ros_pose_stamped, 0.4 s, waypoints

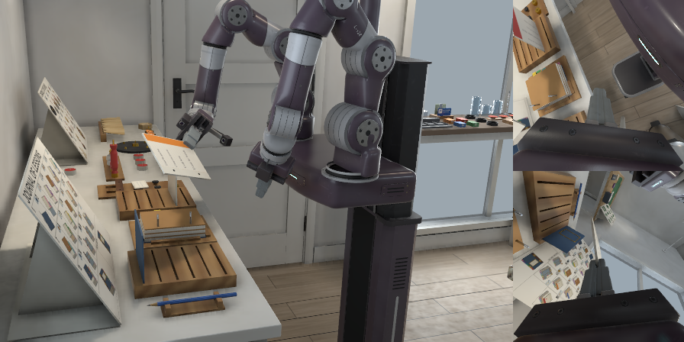R 402 7 1103, 36 91 -18, -53 36 76, 3. L 242 97 1006, 3 -53 -85, -77 54 -36, 0. Base. Camera 645 1284 1426, -30 -91 -28, -95 30 3
right_pose: {position: {x: 0.4024, y: 0.0070, z: 1.1025}, orientation: {x: -0.116, y: 0.759, z: 0.552, w: 0.324}}
right_gripper: {position: 0.0028}
left_pose: {position: {x: 0.2418, y: 0.0968, z: 1.0065}, orientation: {x: 0.410, y: -0.870, z: 0.253, w: 0.103}}
left_gripper: {position: 0.0000}
base: {forward: 0.0000, left: 0.0000, turn_left: 0.000}

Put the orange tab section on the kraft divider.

right_pose: {position: {x: 0.3704, y: -0.0293, z: 1.0521}, orientation: {x: 0.125, y: 0.722, z: 0.609, w: 0.305}}
right_gripper: {position: 0.0003}
left_pose: {position: {x: 0.2419, y: 0.0969, z: 1.0064}, orientation: {x: 0.410, y: -0.870, z: 0.253, w: 0.103}}
left_gripper: {position: 0.0003}
